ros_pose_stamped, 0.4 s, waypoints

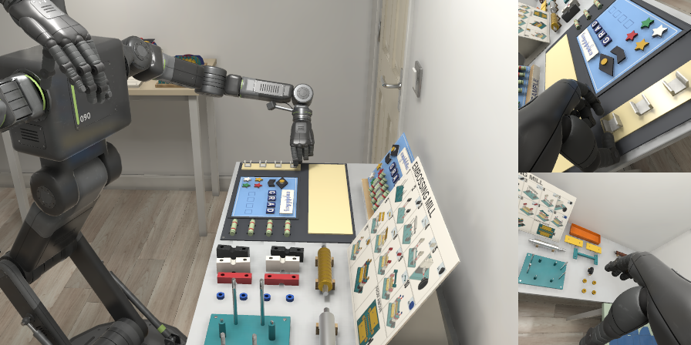R 425 -406 549, -1 0 -100, 100 0 -1, 96, tips 15 -12 123, 21 106 124, 4 106 125, -13 107 122, -28 104 102. L 396 528 11, 0 0 -100, -38 93 0, 15, tips 17 -25 106, 17 -68 108, 6 -43 74, -10 -40 66, -21 -39 60. Base. Camera 1080 -1048 818, -42 80 -44, 89 45 -2
right_pose: {position: {x: 0.4253, y: -0.4063, z: 0.5490}, orientation: {x: -0.706, y: -0.708, z: 0.002, w: 0.002}}
right_gripper: {position: 0.0960}
right_thumb: {thumb_x: 0.0150, thumb_y: -0.0120, thumb_z: 0.1231}
right_index: {index_x: 0.0211, index_y: 0.1056, index_z: 0.1242}
right_middle: {middle_x: 0.0040, middle_y: 0.1063, middle_z: 0.1253}
right_ring: {ring_x: -0.0125, ring_y: 0.1067, ring_z: 0.1216}
right_little: {little_x: -0.0281, little_y: 0.1044, little_z: 0.1022}
left_pose: {position: {x: 0.3959, y: 0.5280, z: 0.0110}, orientation: {x: 0.191, y: -0.981, z: 0.001, w: 0.002}}
left_gripper: {position: 0.0154}
left_thumb: {thumb_x: 0.0174, thumb_y: -0.0254, thumb_z: 0.1061}
left_index: {index_x: 0.0173, index_y: -0.0681, index_z: 0.1079}
left_middle: {middle_x: 0.0062, middle_y: -0.0434, middle_z: 0.0744}
left_ring: {ring_x: -0.0095, ring_y: -0.0405, ring_z: 0.0661}
left_little: {little_x: -0.0214, little_y: -0.0390, little_z: 0.0600}
base: {forward: 0.0000, left: 0.0000, turn_left: 0.000}

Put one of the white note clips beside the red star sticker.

right_pose: {position: {x: 0.4248, y: -0.4064, z: 0.5491}, orientation: {x: -0.707, y: -0.707, z: 0.000, w: 0.000}}
left_pose: {position: {x: 0.3977, y: 0.5289, z: 0.0010}, orientation: {x: 0.197, y: -0.980, z: 0.003, w: 0.000}}
left_gripper: {position: 0.0158}
left_thumb: {thumb_x: 0.0172, thumb_y: -0.0247, thumb_z: 0.1066}
left_index: {index_x: 0.0173, index_y: -0.0680, index_z: 0.1076}
left_middle: {middle_x: 0.0062, middle_y: -0.0434, middle_z: 0.0740}
left_ring: {ring_x: -0.0096, ring_y: -0.0408, ring_z: 0.0652}
left_little: {little_x: -0.0208, little_y: -0.0389, little_z: 0.0597}
